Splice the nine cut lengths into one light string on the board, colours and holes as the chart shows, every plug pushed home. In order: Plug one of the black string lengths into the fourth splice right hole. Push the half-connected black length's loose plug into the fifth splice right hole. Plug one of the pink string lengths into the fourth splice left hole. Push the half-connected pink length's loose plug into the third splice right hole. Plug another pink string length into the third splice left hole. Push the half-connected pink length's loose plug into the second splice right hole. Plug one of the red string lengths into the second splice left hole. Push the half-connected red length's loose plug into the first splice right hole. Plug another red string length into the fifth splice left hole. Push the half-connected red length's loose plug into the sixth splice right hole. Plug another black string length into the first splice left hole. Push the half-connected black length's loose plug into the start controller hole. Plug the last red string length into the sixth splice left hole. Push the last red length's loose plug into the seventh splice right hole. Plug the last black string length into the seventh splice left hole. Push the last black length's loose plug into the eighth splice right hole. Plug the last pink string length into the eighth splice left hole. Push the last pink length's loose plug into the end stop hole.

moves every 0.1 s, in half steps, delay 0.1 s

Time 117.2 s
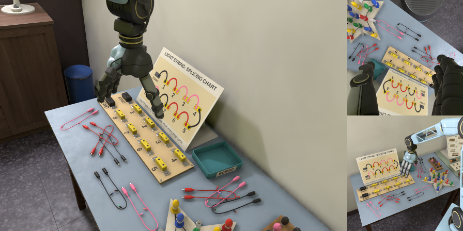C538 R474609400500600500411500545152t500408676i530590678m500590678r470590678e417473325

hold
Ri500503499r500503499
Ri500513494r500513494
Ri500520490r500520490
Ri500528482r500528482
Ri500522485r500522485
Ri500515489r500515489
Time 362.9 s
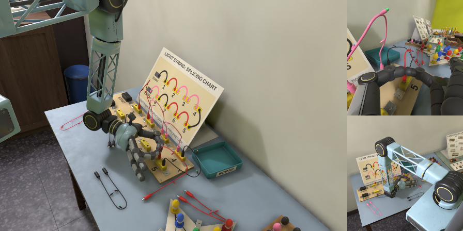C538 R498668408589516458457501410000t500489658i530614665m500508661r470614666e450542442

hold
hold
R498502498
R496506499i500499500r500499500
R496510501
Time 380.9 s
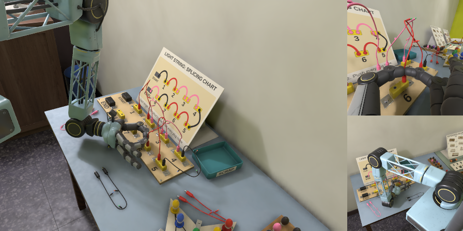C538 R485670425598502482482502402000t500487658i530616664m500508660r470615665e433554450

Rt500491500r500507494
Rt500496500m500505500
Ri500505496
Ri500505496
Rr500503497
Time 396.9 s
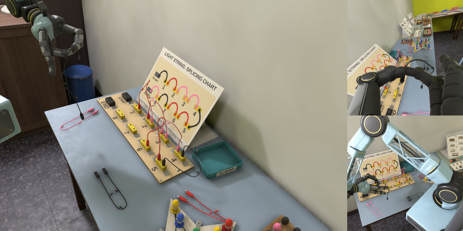C538 R418599454578535448440522424000t500490657i530595676m500507661r470603674e410479438

R491558504454482516500e463558539
R495564505462486514500e460560535
R498570509473490510500e470562533
R503572512483492506500
R514578516
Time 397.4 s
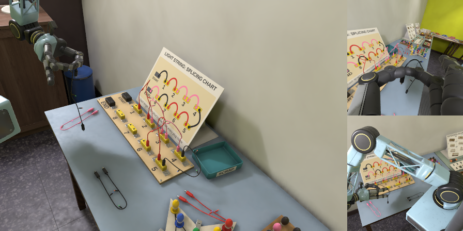C538 R416616456581526447449486415000t500490657i530595676m500506661r470603674e399495448

R519580522498498502500
R525576529
R534572534
R545564537
R555554539
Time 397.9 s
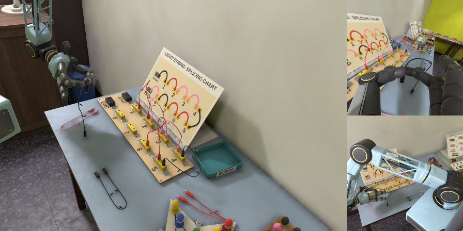C538 R423637463581526447450483415000t500490657i530595676m500506661r470603674e399515455

R565542543e532546505
R575532545
R581528546
R583526546
R584526547
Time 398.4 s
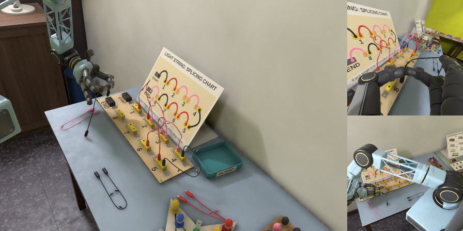C538 R442648475581526447450483415000t500490657i530595676m500506661r470603674e407529457

R584526547
R582524548e532544497
R579526544
R572530538
R556536533
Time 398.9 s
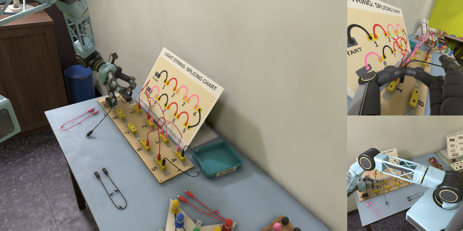C538 R464655488581526447450483415000t500490657i530595676m500506661r470603674e414542456

R538542523
R523544511
R511528504
R502508502
hold
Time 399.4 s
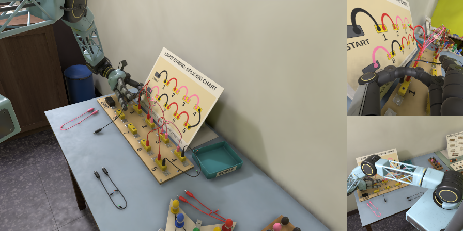C538 R471665492581526447450483415000t500490657i530595676m500506661r470603674e416556456

hold
hold
hold
hold
R495502497
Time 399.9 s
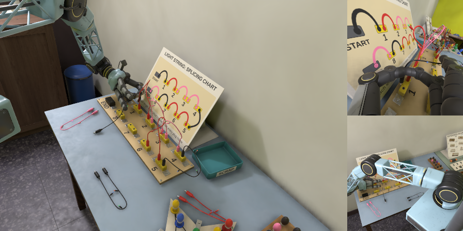C538 R471664492581526448451483415000t500490657i530595676m500506661r470603674e416556456

R489504494
R489506494
R491506496
hold
R498502498
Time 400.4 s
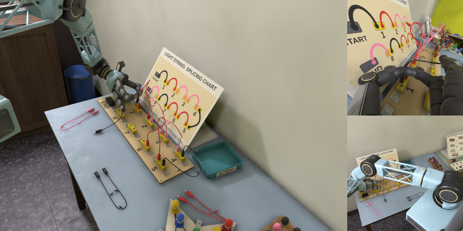C538 R469666491581526448451483415000t500490657i530595676m500506661r470603674e415556456

hold
hold
hold
hold
hold
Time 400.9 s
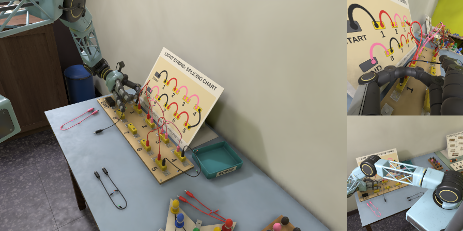C538 R469666491581526448451483415000t500490657i530595676m500506661r470603674e414556456

R500500498
R500502498
R502504498
R503506495
R503506495
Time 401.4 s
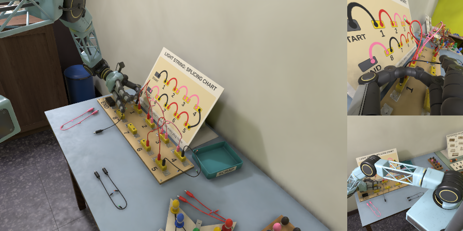C538 R469667490581526448451483415000t500490657i530595676m500506661r470603674e414556456

R502506498
R502506500
R500506500
R496504501t500513492i500498501m500476482r500504497
R492502502i500499500m500476483
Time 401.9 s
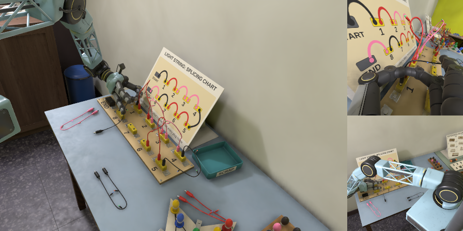C538 R469668490581526448451483415000t500490657i530595676m500506661r470603674e415558456

R491502504t500514491m500474480r500505497
R491502504t500516490m500472478
R491504504i500501500
R489504504e502510500
R489504504e500510500
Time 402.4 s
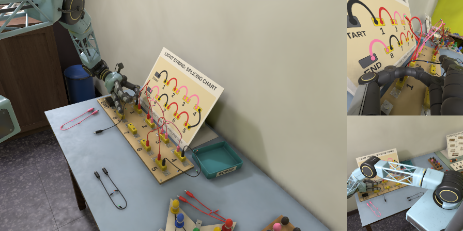C538 R467668491581526448451483415000t500491657i530594676m500507661r470607671e413558456

R492506502
R494510501t500515490
R498514500
R500514500
R502508500
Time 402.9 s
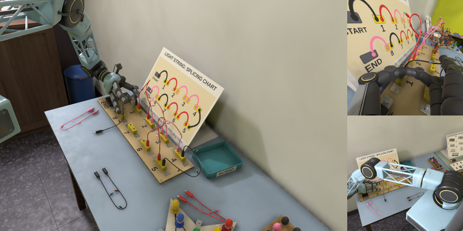C538 R466670491581526448451483415000t500491657i530594677m500506661r470607671e413560456

R500506500
R500508500t500513492i500499500m500476483r500499500
R500510500t500512492
R500512498t500514491m500474481r500501500
R500514498t500515490i500501500m500472478r500497502
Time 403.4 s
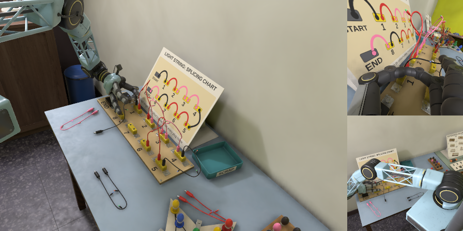C538 R466671492581526448451483415000t500491657i530593677m500507661r470606671e412562456

R502516498r500495503
Rm500472479r500496502
Rt500513492i500501499m500475482r500499500
Rt500511493i500503498m500478485r500500499
Rt500509495i500505497m500482488
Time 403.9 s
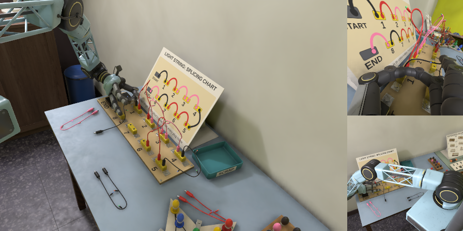C538 R466672492581526448451483415000t500491657i530595676m500507661r470602673e412563456

Rt500507497i500508496m500485491
R500500500t500504498i500509496m500489494r500504498
Rt500502499i500510495m500492496r500507496
Rt500502499i500510494r500510494
Ri500509494r500509494
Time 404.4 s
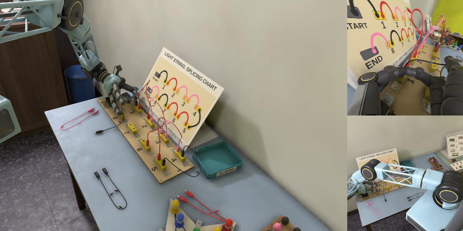C538 R465672492581526448451483415000t500489657i530606670m500507661r470606670e412563456

Ri500507495m500493496r500507495
Rt500500499i500507495m500497497r500506496
Rt500494500i500509493m500506498r500509494
Rt500490501i500510492m500512498r500510492
R502500500i500508494m500511499
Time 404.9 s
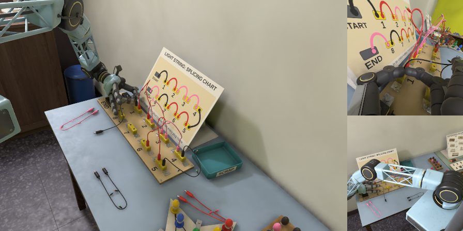C538 R465672492581526448451483415000t500487657i530618662m500509660r470619662e412563456

Rt500492502
Rt500496501
Rt500498500
hold
hold
